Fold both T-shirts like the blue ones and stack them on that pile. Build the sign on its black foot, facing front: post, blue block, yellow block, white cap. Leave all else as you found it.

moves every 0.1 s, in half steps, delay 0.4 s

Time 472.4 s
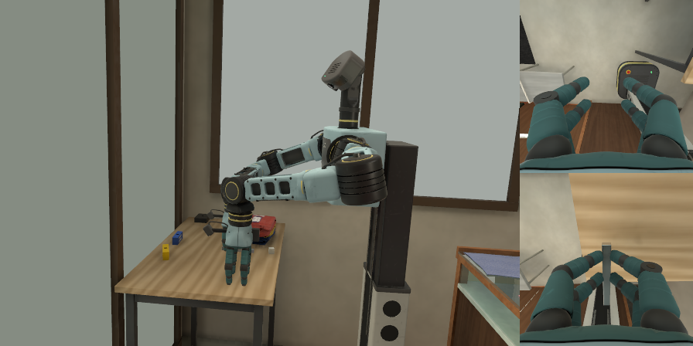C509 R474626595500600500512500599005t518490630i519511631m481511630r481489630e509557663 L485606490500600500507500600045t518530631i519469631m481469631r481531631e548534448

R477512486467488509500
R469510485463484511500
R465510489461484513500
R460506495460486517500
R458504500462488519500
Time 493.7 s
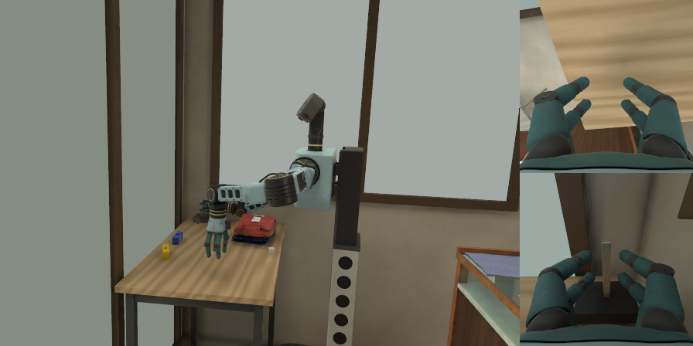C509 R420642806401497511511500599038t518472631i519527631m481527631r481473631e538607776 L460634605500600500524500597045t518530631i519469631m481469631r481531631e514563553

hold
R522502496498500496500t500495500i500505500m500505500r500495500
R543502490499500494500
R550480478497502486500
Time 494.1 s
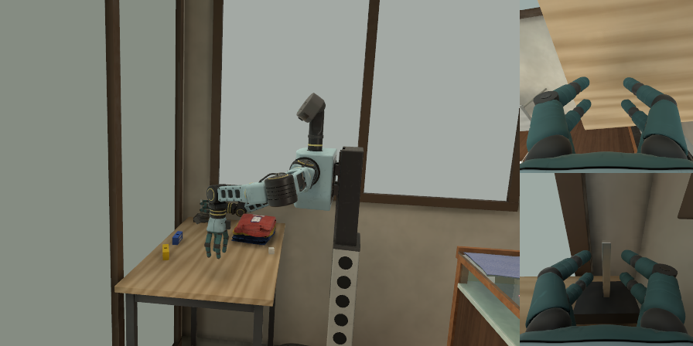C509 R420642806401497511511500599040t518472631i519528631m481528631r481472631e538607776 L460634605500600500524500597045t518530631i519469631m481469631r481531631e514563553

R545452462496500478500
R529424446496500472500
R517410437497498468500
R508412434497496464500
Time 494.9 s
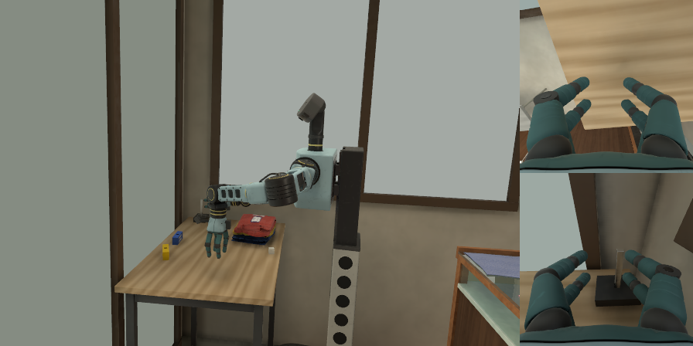C509 R427631796402517511512501599049t518467631i519533631m481533631r481468631e556613777 L460634605500600500524500597045t518530631i519469631m481469631r481531631e514563553

R498470448496500457500e450486502
R500482452501492460500
R502490456507482464500
R505494460511474469500
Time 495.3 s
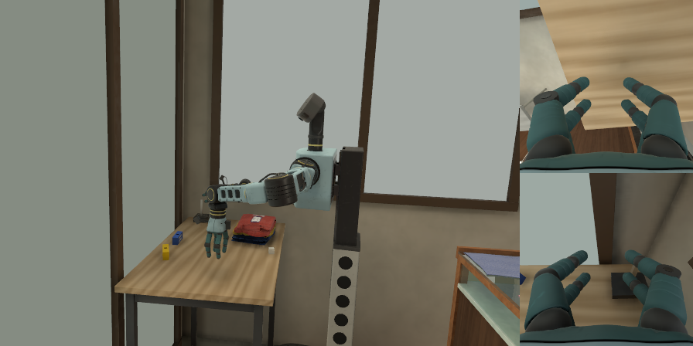C509 R427623787408539510511500599049t518467631i519533631m481533631r481468631e553615773 L460634605500600500524500597045t518530631i519469631m481469631r481531631e514563553

R505496460513470471500
R507496460513468471500
R507496462515468471500
R509496463515466471500
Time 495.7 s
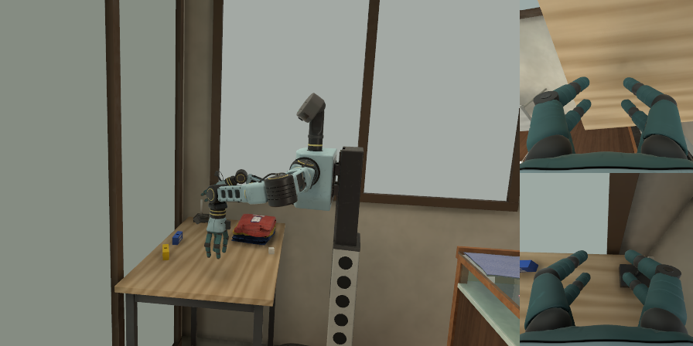C509 R427621780417556506504496600049t518467631i519533631m481533631r481468631e547611775 L460634605500600500524500597045t518530631i519469631m481469631r481531631e514563553

R509498463514466473500
R511498465514468473500
R511496465512468473500
R513496465512468473500
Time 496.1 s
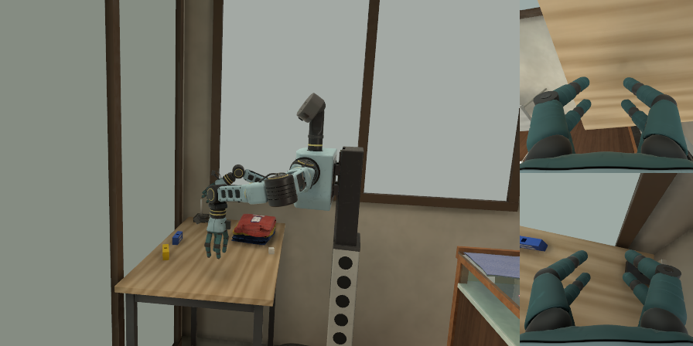C509 R428621774426568497486489598049t518467631i519533631m481533631r481468631e542607778 L460634605500600500524500597045t518530631i519469631m481469631r481531631e514563553

R515496465513468471500
R517496467515468471500
R517496469515468471500
R519496469514468473500
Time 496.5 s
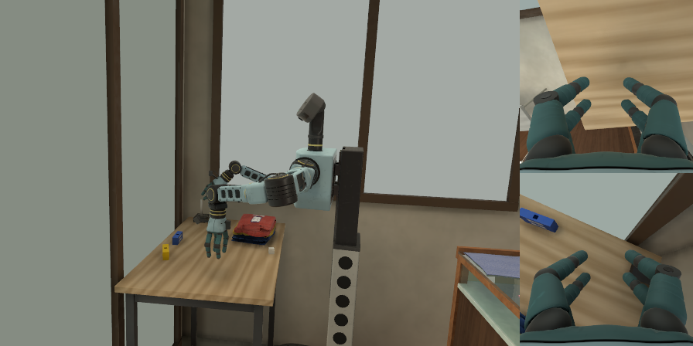C509 R430621768438578491468485593049t518467631i519533631m481533631r481468631e537603779 L460634605500600500524500597045t518530631i519469631m481469631r481531631e514563553

R519496471514468473500
R520496472514468473500
R522498474515468471500
R524498476515468471500
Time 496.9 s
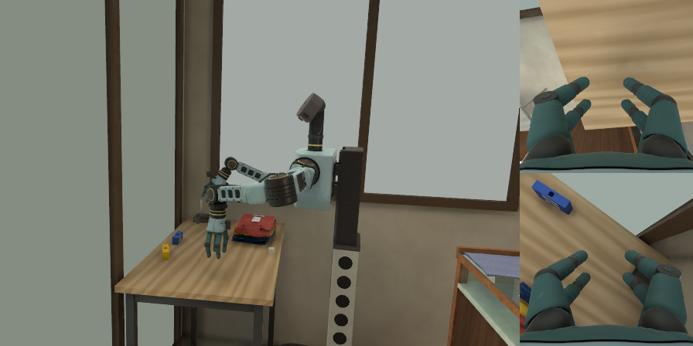C509 R433621763452587488450484585049t518467631i519533631m481533631r481468631e531599778 L460634605500600500524500597045t518530631i519469631m481469631r481531631e514563553

R526498478515470471500
R528498480514470473500
R528498482514468473500
R529498484514468473500
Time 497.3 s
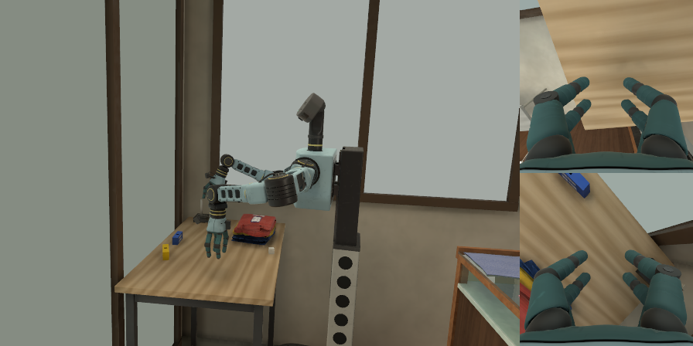C509 R436621759467594489434486574049t518467631i519533631m481533631r481468631e525595777 L460634605500600500524500597045t518530631i519469631m481469631r481531631e514563553

R531500487513468471500
R531500489512470473500e474472494
R529498490512474475500e480466500
R525498494510478481500e486468505
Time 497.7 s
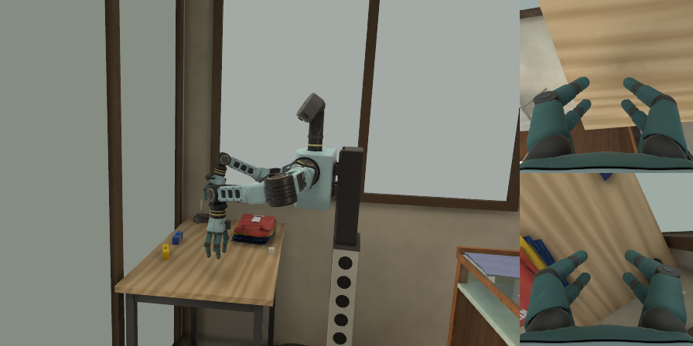C509 R440621756482598492421491561049t518467631i519533631m481533631r481468631e521592775 L460634605500600500524500597045t518530631i519469631m481469631r481531631e514563553

R520498498507484485500e488472503
R514500499505488490500
R510500501503494494500
R506500501
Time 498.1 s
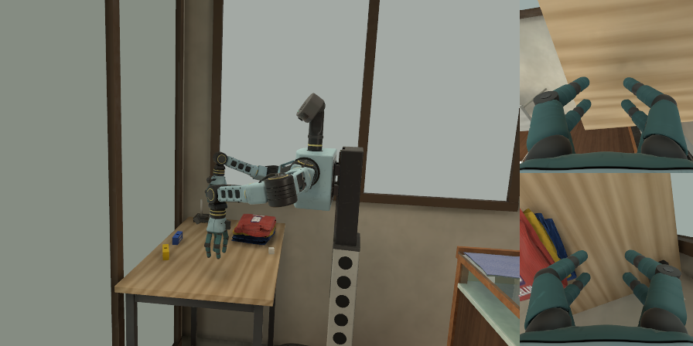C509 R445621754497600497412498548049t518467631i519533631m481533631r481468631e518588775 L460634605500600500524500597045t518530631i519469631m481469631r481531631e514563553

hold
hold
B500500501
B504501509
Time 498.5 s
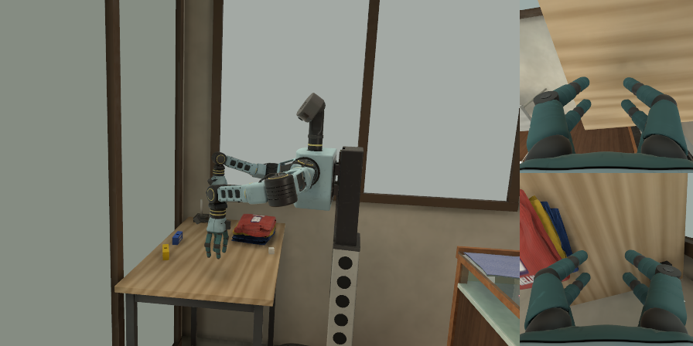C509 R446621754501600500410501544049t518467631i519533631m481533631r481468631e517586775 L460634605500600500524500597045t518530631i519469631m481469631r481531631e514563553

B511502524
B518503541
B524505554
B529506564
B531507570
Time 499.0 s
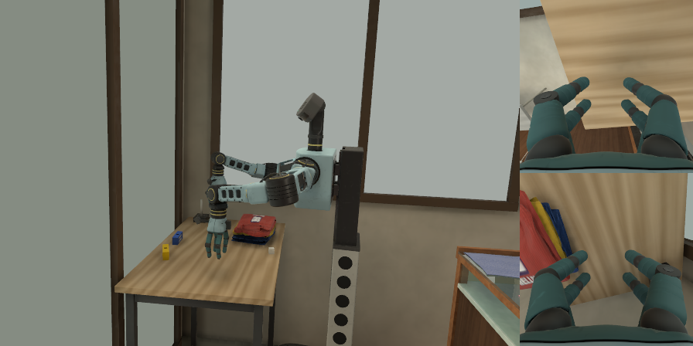C509 R443621751501600499409501541049t518467631i519533631m481533631r481468631e512586773 L461634602499600500521500598045t518530631i519469631m481469631r481531631e516563551

B531507570
B529507565
B525505556
B519504543
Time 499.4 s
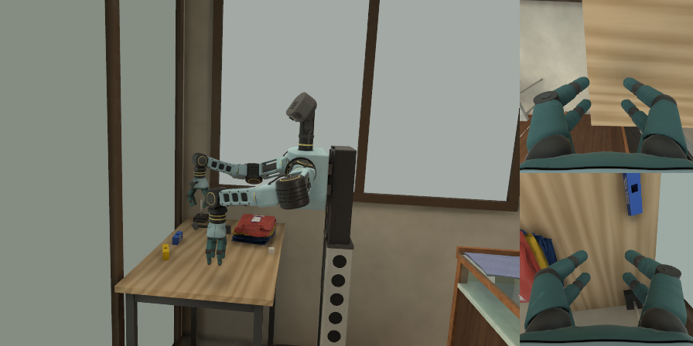C509 R418622727501600500403502524049t518467631i519533631m481533631r481468631e483586762 L462634584500600500503500600045t518530631i519469631m481469631r481531631e526563544

B511502526
hold
hold
hold
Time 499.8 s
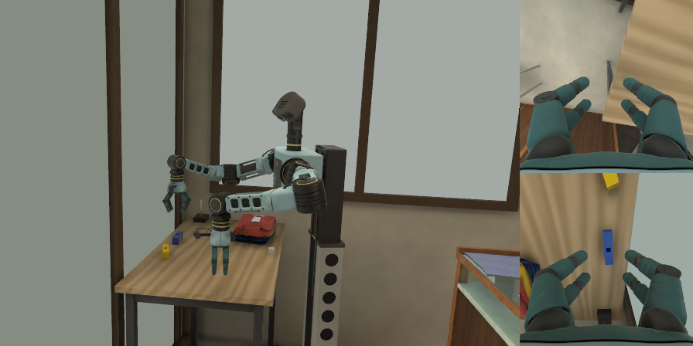C509 R400621701502600500400502508049t518467631i519533631m481533631r481468631e459586746 L467634567500600500487500599045t518530631i519469631m481469631r481531631e537563539

hold
hold
hold
hold
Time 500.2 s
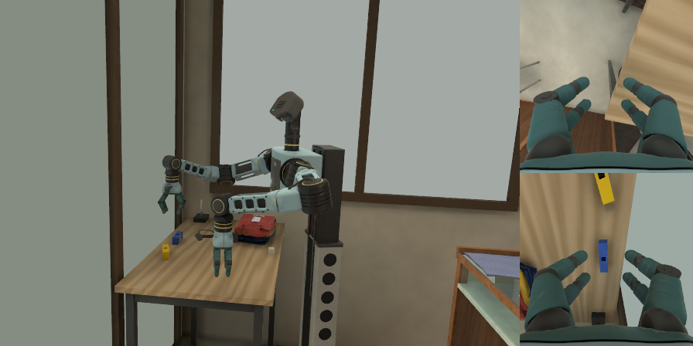C509 R399621699501600500400501506049t518467631i519533631m481533631r481468631e456586745 L469634567499600500485500599045t518530631i519469631m481469631r481531631e539563538

hold
hold
hold
hold
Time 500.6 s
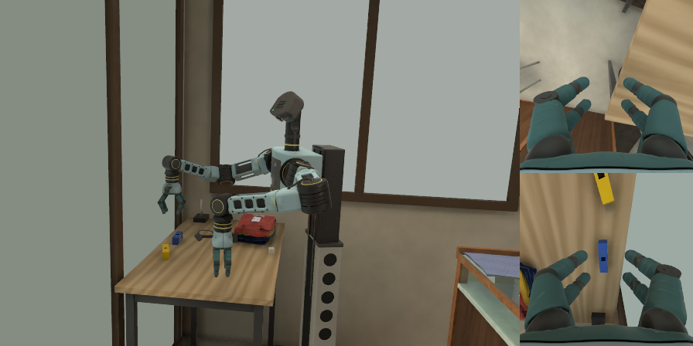C509 R399621698501600500400501506049t518467631i519533631m481533631r481468631e456586745 L468634566500600500485500599045t518530631i519469631m481469631r481531631e538563538

R505508510t500501500i500499500m500499500r500501500e503496512
R508520523t500507499i500490499m500490499r500510499e508496525
R513538537t500504500i500496500m500496500r500503500e517502538
R514552545t500508499i500489498m500489498r500511498
R514562547500498502500t500499501i500502501m500502501r500498501
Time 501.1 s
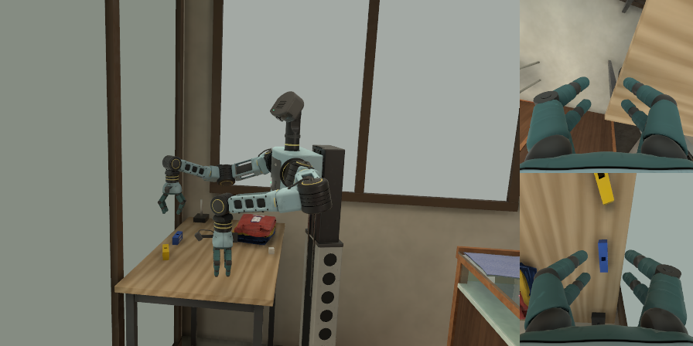C509 R399622699501600500400501506049t518467631i519533631m481533631r481468631e456586745 L468634566500600500485500599045t518530631i519469631m481469631r481531631e538563538

R514570545
R513574539
R511578533t500499500i500502500
R510580527m500501500r500499500
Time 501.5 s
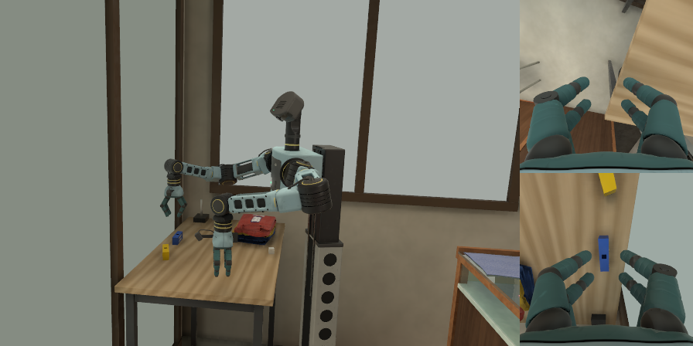C509 R400628704501600500400501506034t518474631i519525630m481525630r481475630e459587751 L468634566500600500485500599045t518530631i519469631m481469631r481531631e538563538

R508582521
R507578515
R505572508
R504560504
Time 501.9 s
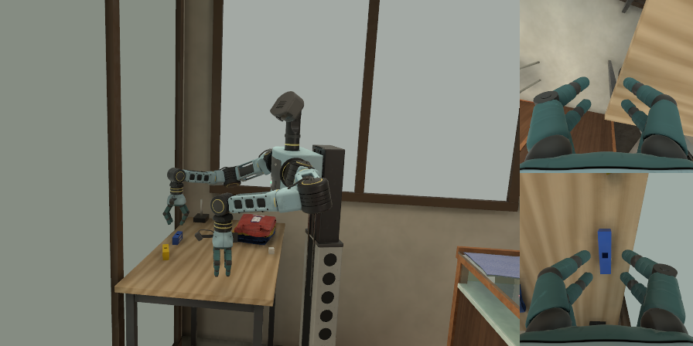C509 R402640710501600500400501505041t518471631i519529631m481529631r481471631e463591755 L468634566500600500485500599045t518530631i519469631m481469631r481531631e538563538

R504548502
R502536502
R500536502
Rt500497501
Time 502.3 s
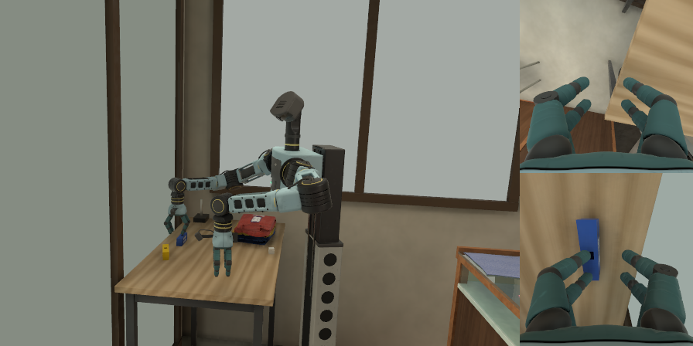C509 R402651711501600500400501505041t518471631i519529631m481529631r481471631e465594755 L468634566499600500485500599045t518530631i519469631m481469631r481531631e538563538

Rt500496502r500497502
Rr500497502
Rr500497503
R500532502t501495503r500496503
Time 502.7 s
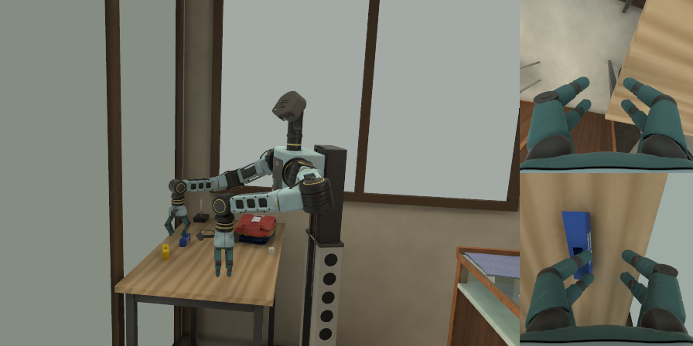C509 R403651711502600499400502505039t518473630i519529631m481529631r481473630e465594754 L469634566499600500485500599045t518530631i519469631m481469631r481531631e538562538

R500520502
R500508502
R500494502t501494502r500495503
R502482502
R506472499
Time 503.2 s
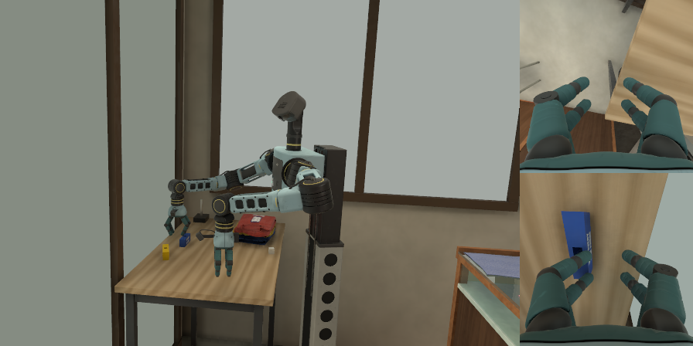C509 R403651711503600499400503505040t518473631i519529631m481529631r481472630e465594753 L469634566499600500485500599045t518530631i519469631m481469631r481531631e538563538

R512464497t500499500
R523466490500502504500t499503499r500502499
R532476483500504502500r500503498
R538488479
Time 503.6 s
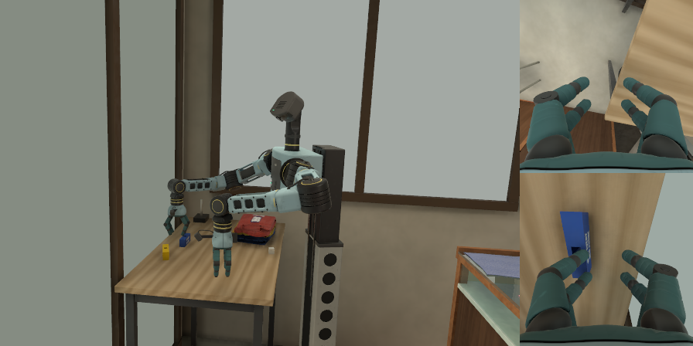C509 R402650711502600500400502505045t519468632i519529631m481529631r481468633e465594755 L468634566500600500485500599045t518530631i519469631m481469631r481531631e538563538

R542496478500504500500e509502511
R540502477500504500500e507502511
R538506479
hold
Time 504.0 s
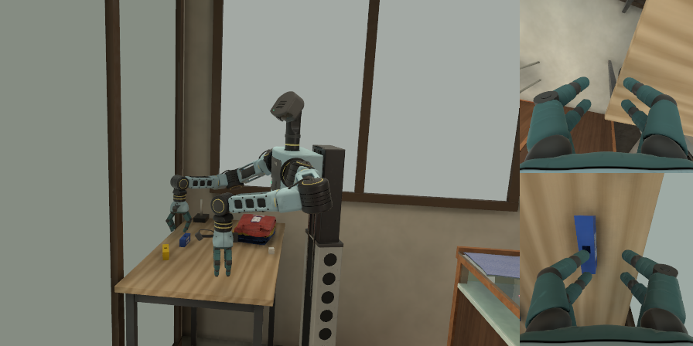C509 R406645709500600500400500507042t518470632i519529631m481529631r481471632e466594757 L468634566500600500485500599045t518530631i519469631m481469631r481531631e538563538

R517502493
hold
R504500500
hold
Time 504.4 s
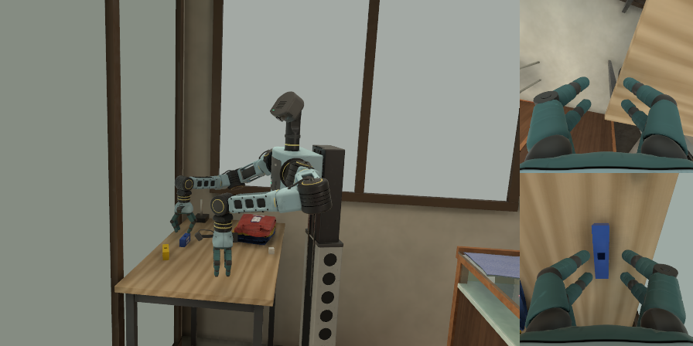C509 R412646706500600500400500508042t518470631i519529631m481529631r481471631e468594758 L468634566500600500485500599045t518530631i519469631m481469631r481531631e538563538

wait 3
R502504500500502500500
R502508500
R502512502
R502514502500502500500
R502516502
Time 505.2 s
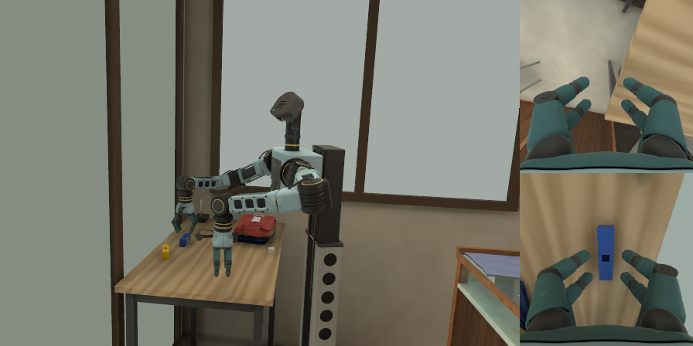C509 R412646706500600500400500508042t518470631i519529631m481529631r481471631e468594759 L468634566500600500485500599045t518530631i519469631m481469631r481531631e538563538

R502516502
R502516500
R502516500
R502516500
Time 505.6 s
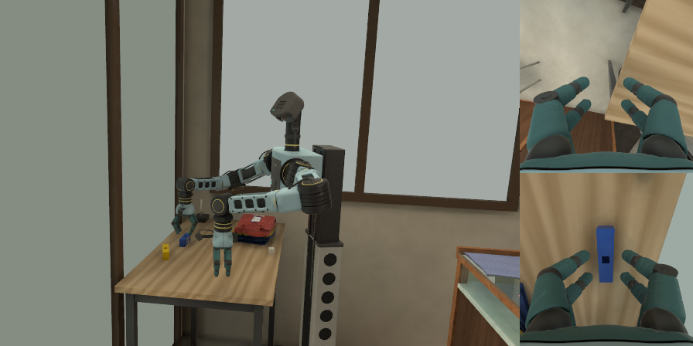C509 R412648706500600500400500509042t518470631i519529631m481529631r481471631e468595758 L468634566500600500485500599045t518530631i519469631m481469631r481531631e538563538

R502516502
R502516502
R502514502
R502514500
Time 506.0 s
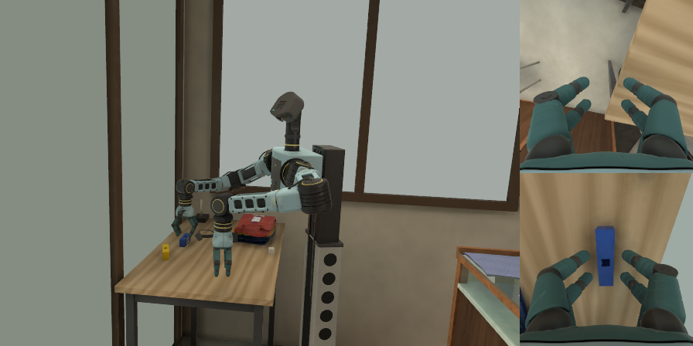C509 R412651705500600500400500510042t518470631i519529631m481529631r481471631e468596758 L468634566500600500485500599045t518530631i519469631m481469631r481531631e538563538

R502514500
R502514500
R502512500
R502508502
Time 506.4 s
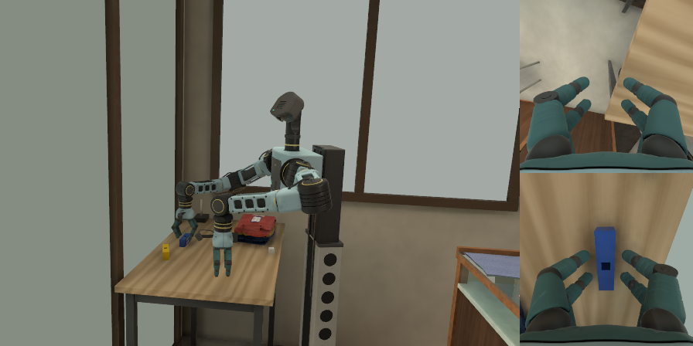C509 R412653706500600500400500510042t518470631i519529631m481529631r481471631e469597758 L468634566500600500485500599045t518530631i519469631m481469631r481531631e538563538

hold
R502502502
hold
hold
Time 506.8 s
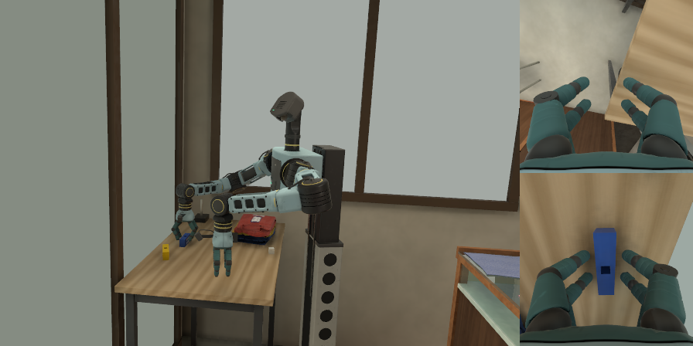C509 R412655705500600500400500510042t518470631i519529631m481529631r481471631e469597757 L468634566500600500485500599045t518530631i519469631m481469631r481531631e538563538

hold
Rt500504500i500497500m500496500r500504500
Rt500506500i500495500m500495500r500505500
Rt500506500m500495500r500505500
Rt500506500i500495500m500495500r500505500
Rt500506500i500495500m500495500r500505500
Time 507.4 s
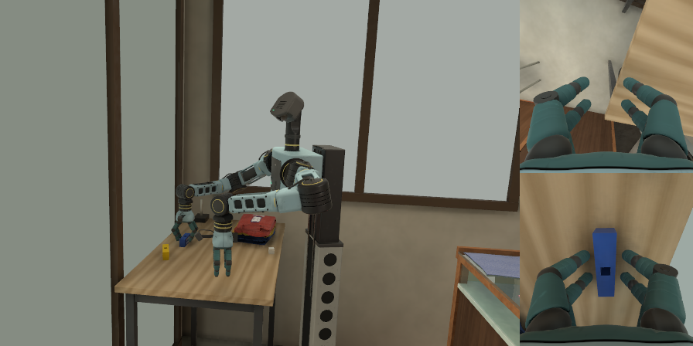C509 R412656706500600500400500510042t518470631i519529631m481529631r481471631e469597757 L468634566500600500485500599045t518530631i519469631m481469631r481531631e538563538

Rt500506500i500495500m500495500r500505500
Rt500506500i500495500m500495500r500506500
Rt500501499i500498500m500495500r500505500
Rt500504499i500496499m500496499r500504499
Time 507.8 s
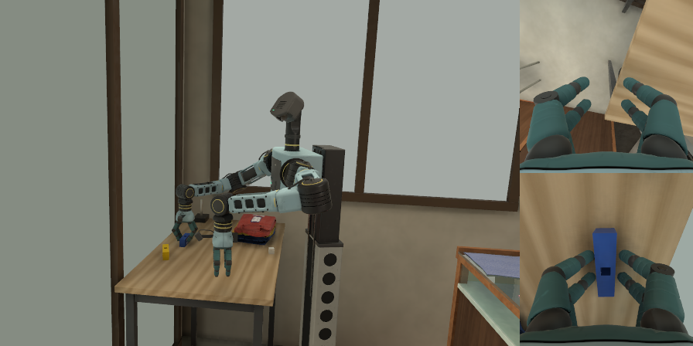C509 R412656706500600500400500510029t518478632i519523631m481523631r481477631e469597757 L468634566500600500485500599045t518530631i519469631m481469631r481531631e538563538

Rt500514494i500480492m500481492r500519492
Rt500523489i500467483m500468483r500532483
Rt500526486i500462477m500462477r500537477
Ri500462478r500536478
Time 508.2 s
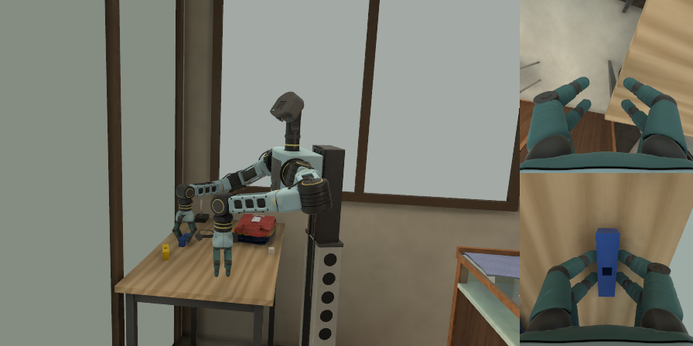C509 R412656706500600500400500510023t518481631i519521631m481520632r481481632e469597757 L468634566500600500485500599045t518530631i519469631m481469631r481531631e538563538

Rt500525488
Rt500524488r500535479
hold
hold
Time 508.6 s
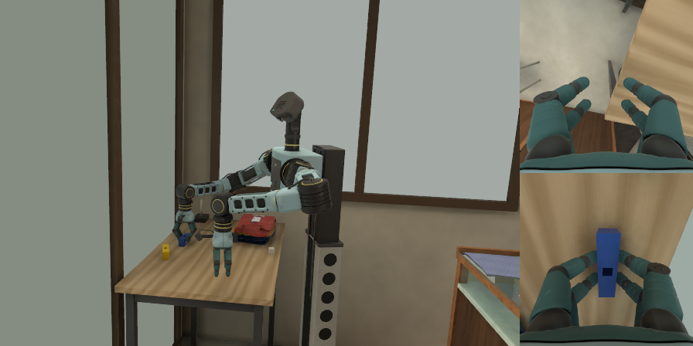C509 R412656706500600500400500510019t518484630i519520631m481519631r481483630e469597757 L468634566500600500485500599045t518530631i519469631m481469631r481531631e538563538

R502480502
R502458504
R503428514
R504410528500498502500
R506404551
R508410569500498504500
R511418585500498504500
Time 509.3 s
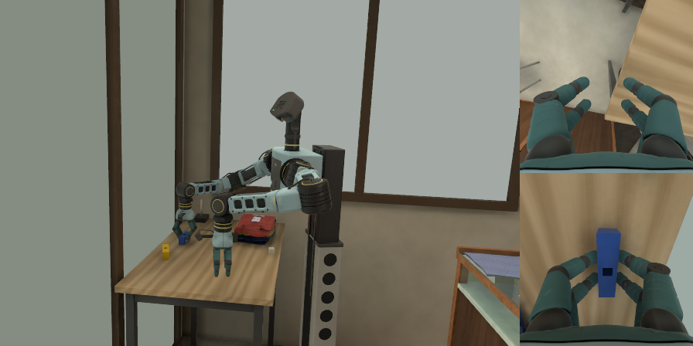C509 R413651706500600500400500510019t518484630i519520631m481518631r481483630e469596758 L468634566500600500485500599045t518530631i519469631m481469631r481531631e538563538

R510428595500496504500
R509436603
R509444607
R509450609
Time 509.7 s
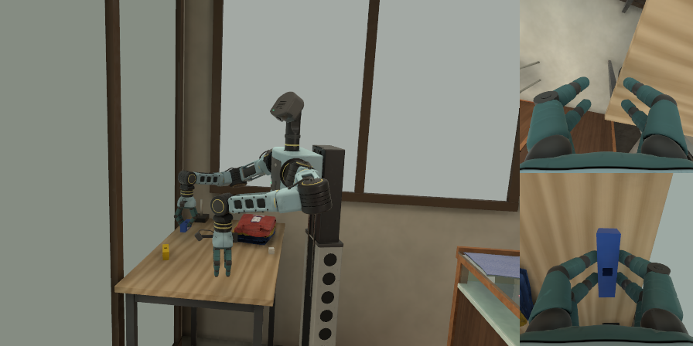C509 R413637715498600500400498509019t518484630i519520631m481518631r481483630e471590766 L468634566500600500485500599045t518530631i519469631m481469631r481531631e538563538

R511454611
R510458613
R508462615
R508468617
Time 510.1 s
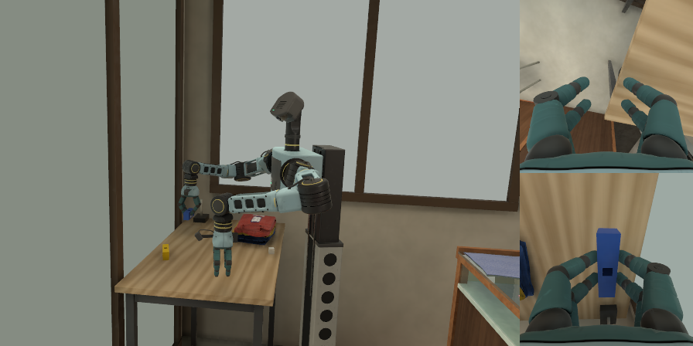C509 R414628731497600500400497507019t518484630i519520631m481518631r481483630e477584775 L468634566500600500485500599045t518530631i519469631m481469631r481531631e538563538

R508474619
R510482619
R510488619
R510492619
